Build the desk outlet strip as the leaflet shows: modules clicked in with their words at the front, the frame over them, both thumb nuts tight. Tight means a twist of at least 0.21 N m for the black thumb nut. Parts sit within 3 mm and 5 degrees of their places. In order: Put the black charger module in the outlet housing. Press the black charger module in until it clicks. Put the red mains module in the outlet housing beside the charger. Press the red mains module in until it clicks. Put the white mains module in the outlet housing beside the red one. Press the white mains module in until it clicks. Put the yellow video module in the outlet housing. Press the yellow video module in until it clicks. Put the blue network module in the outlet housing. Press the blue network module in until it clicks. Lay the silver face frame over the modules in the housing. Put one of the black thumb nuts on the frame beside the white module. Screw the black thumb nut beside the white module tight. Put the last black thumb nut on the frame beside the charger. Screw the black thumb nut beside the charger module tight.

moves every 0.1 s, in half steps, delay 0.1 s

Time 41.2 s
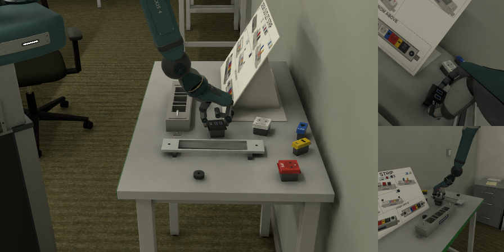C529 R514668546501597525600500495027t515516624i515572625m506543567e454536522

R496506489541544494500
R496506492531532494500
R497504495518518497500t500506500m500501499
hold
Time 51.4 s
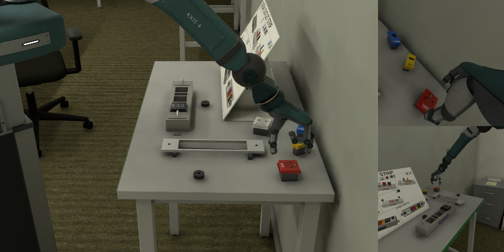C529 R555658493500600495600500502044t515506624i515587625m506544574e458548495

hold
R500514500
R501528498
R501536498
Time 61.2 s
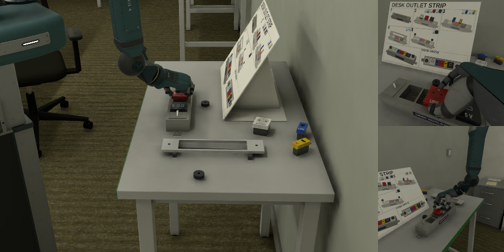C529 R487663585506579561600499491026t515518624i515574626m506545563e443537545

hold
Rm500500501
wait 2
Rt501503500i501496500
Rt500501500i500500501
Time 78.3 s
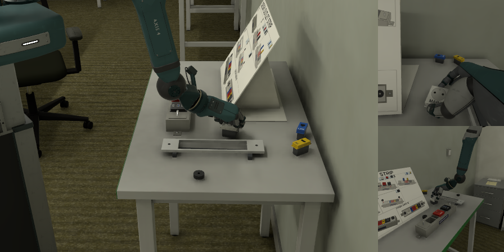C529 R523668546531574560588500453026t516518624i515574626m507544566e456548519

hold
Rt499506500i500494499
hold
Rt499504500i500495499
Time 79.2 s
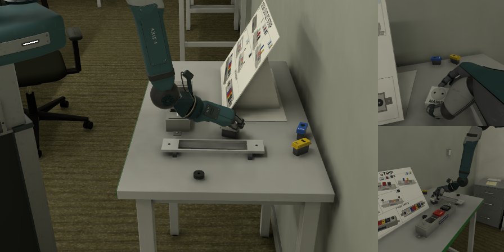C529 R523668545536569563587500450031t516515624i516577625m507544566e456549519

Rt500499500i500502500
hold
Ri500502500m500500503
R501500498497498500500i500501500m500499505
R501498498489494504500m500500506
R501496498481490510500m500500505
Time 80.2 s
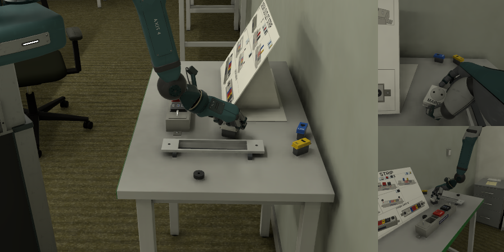C529 R523668545524581554591500459033t515514625i516580626m506544574e456544519

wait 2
Rt500505500i500495500
hold
Ri500495500
Rt500502499i500498499
Rt500505499i500495499m500500498
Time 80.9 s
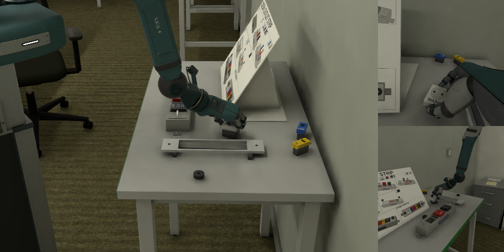C529 R523668545524581554591500459028t515517624i516576625m506544573e456544519

Rm500500497
R498502499505504497500t500505500m500500497
R495504496515512491500i500495500m500500497
R497504495518512491500t500505500m500500497
Rt500506499m500500497
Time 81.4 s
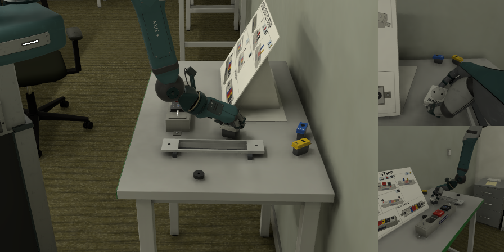C529 R523668545531575559589500454026t516518625i515575625m507544569e456546519

R498504499504502498500i501494499m500500497
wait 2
R500502500t500503500i500497500
Rt499500500i499500500m500500501
Rt500498500i500502500
Rt500496500i500504500
Ri500504500
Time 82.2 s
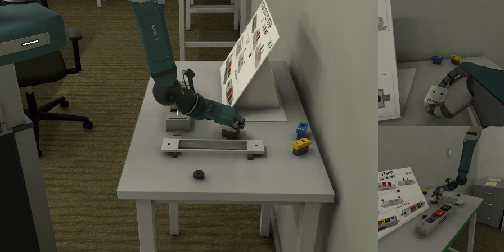C529 R523668545532574559588500453028t516517625i516576625m507544567e456547519

hold
hold
Rm500500503
Rm500500505
Rt499500500m500500505
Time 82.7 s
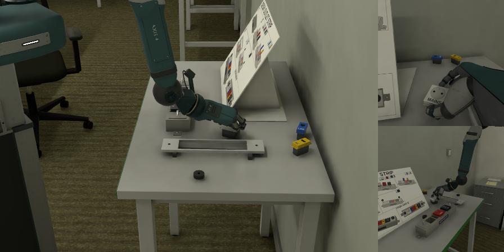C529 R523669545532574559588500453032t516514625i516580625m507544569e456547519

R500498500
Rm500500502
hold
hold
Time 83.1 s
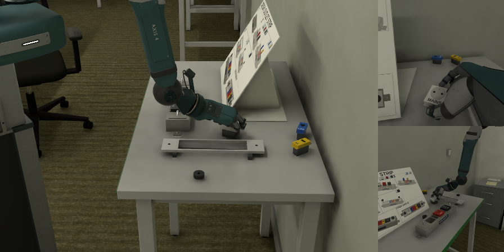C529 R523668545532574559588500453033t515514625i516580625m506544574e456547519

Rt500505500i499495500
hold
Rt500505500i500495500
Rt500503500i501497500
Rt500506499i501494499m500500498
Rm500500497
R496484505t500507499i500493499m500500497
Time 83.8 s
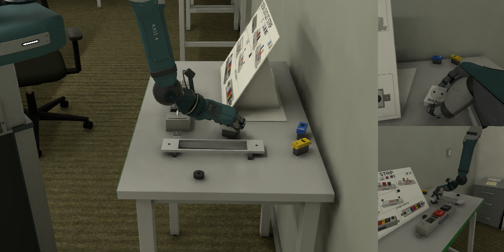C529 R523668545532574559588500453026t515518624i516575625m507544572e456547519

R489454517500496500500t500507499i500493499m500500497
R476436539500492497500t501508499i501492499m500500497
R460442565501486496500t501510499i501491499m500500497
R449458585503482497500t501511498i501490498m500500497
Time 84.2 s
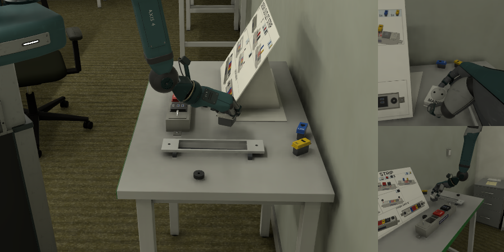C529 R518657552530573561591498458025t515519624i515574625m507544568e453536523

R443474595503480497500t501512498i501488498m500500497
R440484599501480498500t501513498i501487498m500500497
R440486599500478500500
R442484600502478501500t501513498i502486498m500501498
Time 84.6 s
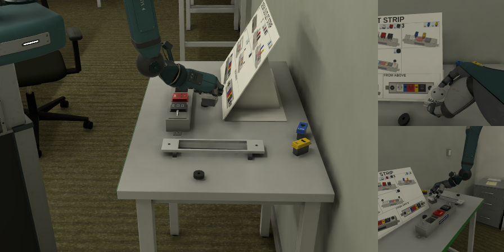C529 R506653573521572566596497472025t515519624i515574625m507544565e448532535

R439486600500478503500
R439486600500478503500
R439488600500478503500t501512498i501488498m500501499
R449502585500482503500t501514497i501487497
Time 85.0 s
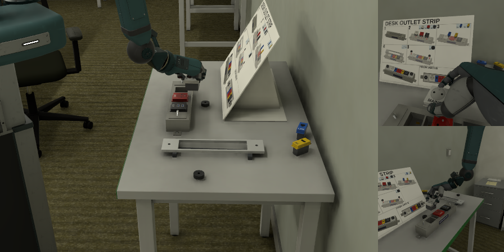C529 R493650594509573568599499488025t515519624i516574626m507545563e440529546

R464520561499488502500m500500499
R478526534500492500500
R491514514t500509499i500491499
Rt500508499i500492499
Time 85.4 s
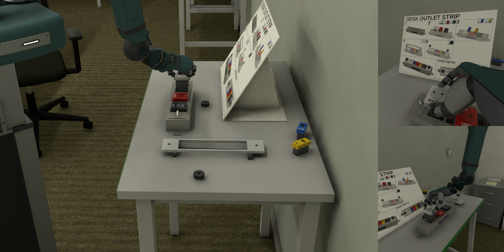C529 R488654602504573568600499494025t515519624i516574625m507545563e438533551

Rt501509499i501491499
Rt501506499i501494499
R497502500502500501500m500500501
R496508499503502503500m500500502
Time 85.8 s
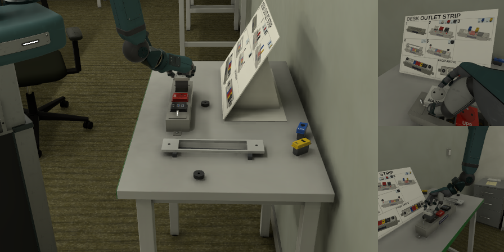C529 R487654602504573568600500494026t515519624i516574625m507545563e438533551

R497514497504502501500
R498516499t500508499i500493499
R498516499t500509499i500491499
R500512500t501511498i501490498m500500499
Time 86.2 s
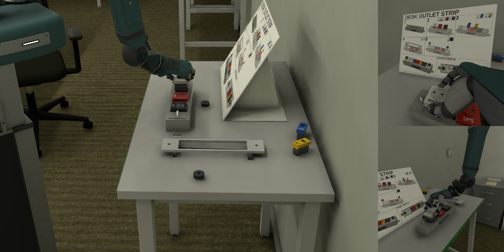C529 R487657602505572570600500493026t515519624i515574625m507545564e438537551

R501510498t501512498i501488498
Rt501508499i501493499
Rt501506499i501494499
Rm500500501
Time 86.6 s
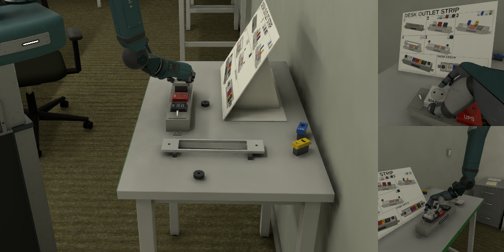C529 R487659602505572570600500493026t515519624i515575625m507545563e439538551

hold
R500502500t500508499i500492499
R500510500t501510499i501490499m500500499
R499516502t501511498i501489498
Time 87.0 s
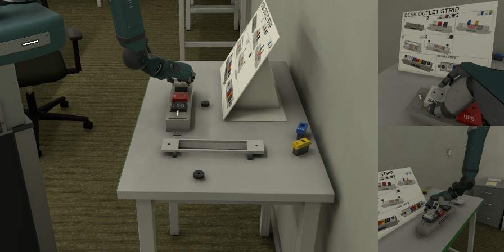C529 R487660602505572570600500493026t515519624i515574625m507545564e439539552

R497516500t501512498i501488498
R498516499t501508499i501492499m500500499
R500514500t500505499i500494499m500500501
R500510500t501507499i501492498
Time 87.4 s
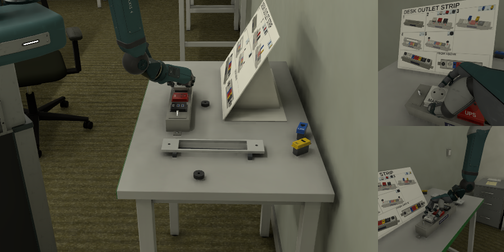C529 R487663602505572570600500493026t515519624i515575626m507545563e439542552

Rt501506500i501493499
Rt501507499
Rt501508499i501492499
Rt501510498i501490498m500500499
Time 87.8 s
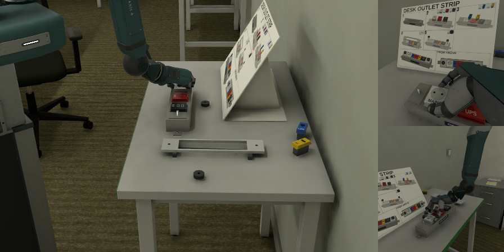C529 R487664602505572570600500493026t515519624i516574625m507545564e439543552

Rt500505499i500495499
Rt500499500i499500500m500500501
Rt500497500i500502500m500500501
Rt500496500i500504500
Rt500494500i500506500m500499502
Ri500505500m500499505
Rt500497500m500499507
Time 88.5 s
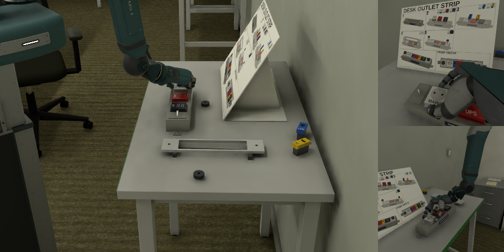C529 R487664602505572570600500493033t515514624i515580625m507544566e439543552

Rm500500506
R500498500m500500505
R500496500
R498490499
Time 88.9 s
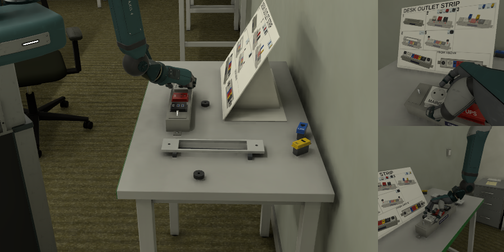C529 R487664603505572570600500493036t515512624i515582625m507544573e439542552

R498480499
R482478500500498500500
R452486502500494500500
R446502500500494500500
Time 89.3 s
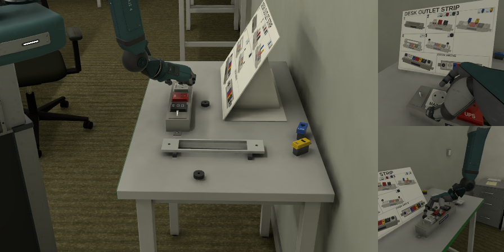C529 R484660602504572570600500494036t515512624i515582625m507544574e438538553

R469516500500496500500
R490520502
R499512502
hold
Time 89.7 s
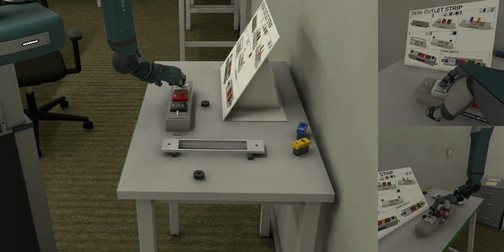C529 R479662602503571570600500497036t515512624i516581625m507544574e437540554

hold
R518482484496502499500t500495500i498506500
R543460463491504495500i498507500
R565450442489504486500
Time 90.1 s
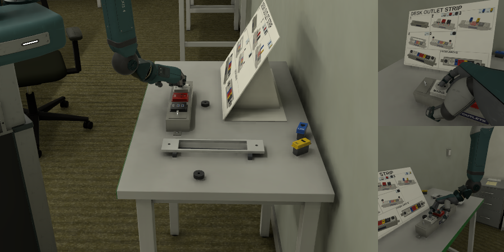C529 R482659600504573568600498496039t515510624i515584625m507544574e439536551

R576456425486502476500i500501500
R586462420483502463500
R587468419483500455500
R585470417479500447500
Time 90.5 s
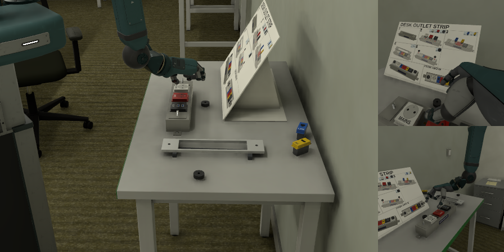C529 R499650584521577560597476496044t515507624i515587625m507544574e445533540

R584470416476500441500
R585468417470502442500
R584470419464504450500
R586470420455506463500
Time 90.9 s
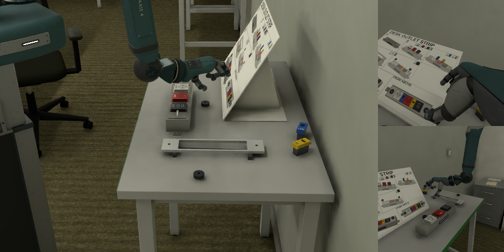C529 R518644566553573544580440504044t515507624i515587625m507544574e451538530

R587468421449506477500
R592464422445504494500
R593464421443502513500
R594464422443500529500
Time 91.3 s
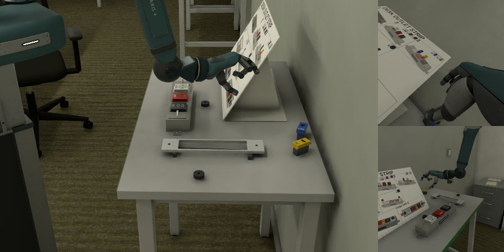C529 R538637549562577513573437527044t515507624i515587625m507544574e453531520

R594464422444496540500
R597462419449494546500
R593464421460492550500
R580470431471494546500
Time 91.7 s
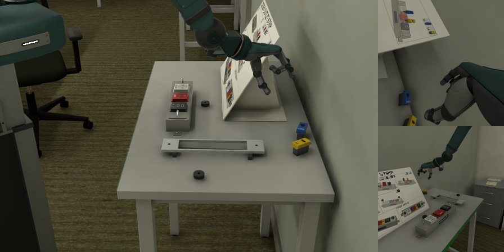C529 R558630531538591482584475548044t515507624i515587625m507544574e454528512

R559478447480494538500
R531486468490498522500
hold
R500498497500500500500
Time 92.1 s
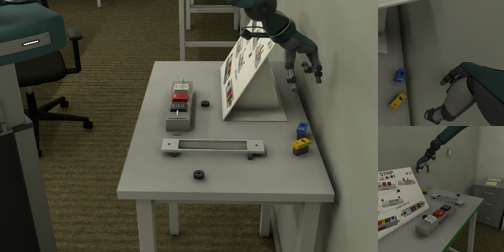C529 R567626521517594471585501552044t515507624i515587625m507544574e457537509

hold
hold
R500508500e500506500
R500520500e500520500
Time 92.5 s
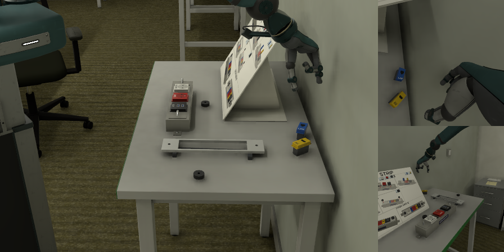C529 R567626521517594471585501552044t515507624i515587625m507544574e457537509

R500534500e500534500
R500546500e500542500
R500544500e500540500
R500536500e498536499
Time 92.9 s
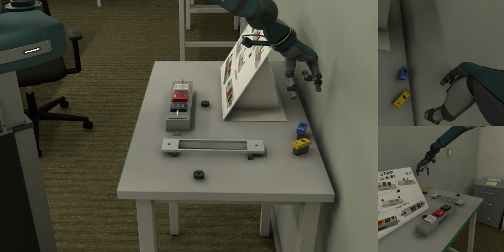C529 R567635521517594471585501552044t515507624i515587625m507544574e457546509

R500532500e499536502
R498536499e500536500
R498536499e500534500
R500536500e500536500
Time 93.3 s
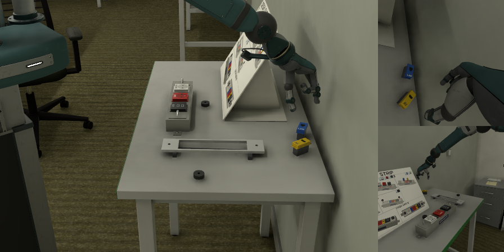C529 R567643521517594471585501552044t515507624i515587625m507544574e457553509

R500534500e500536500
R500534500e499536502
R500538500e500538500
R500534500e497534500
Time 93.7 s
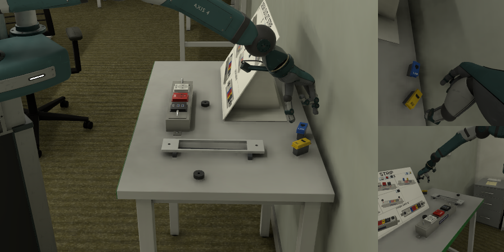C529 R567650521517594471585501552044t515507624i515587625m507544574e457562509

R500534500e497534500
R498530499e498532499
R498520499e497522500
hold
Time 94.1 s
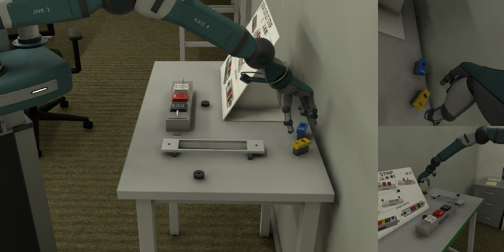C529 R567657521517594471585500552044t515507624i515587625m507544574e457568509

hold
hold
hold
hold
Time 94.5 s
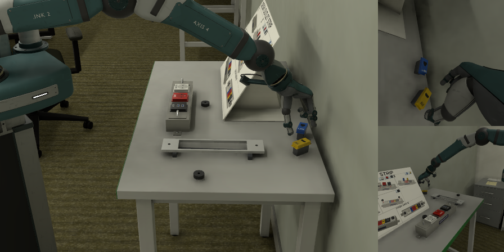C529 R567658521517594471585501552044t515507624i515587625m507544574e457568509

R502514501
R502528501500498497500
R502538501
R500538500
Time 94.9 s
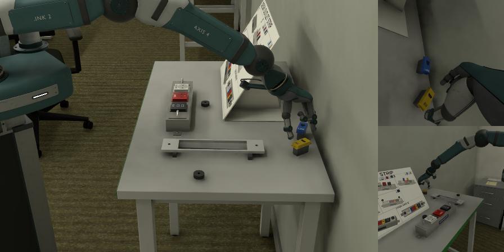C529 R568663521518594470585500552044t515507624i515587625m507544574e457572509

R499534502
R500526500
R500514500
hold
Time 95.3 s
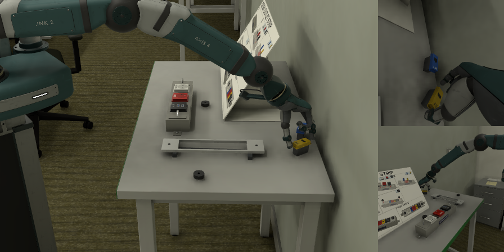C529 R568668521519594470585500553044t515507624i515587625m507544574e458577509

hold
Rt500505500i500495500
hold
Ri500495500
R498500499t500504500i500495500
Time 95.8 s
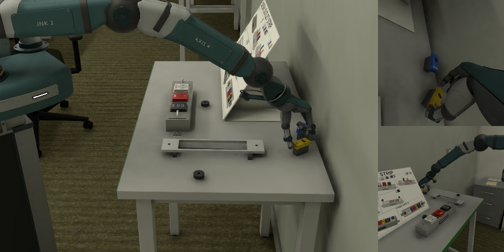C529 R568668521519594470585500553037t515511624i515582625m507544574e458577509

Ri500495500
Rt500503500i500495500
Rt500503500i500495500
Rt500504500i500495500
Rt501500500i501500500
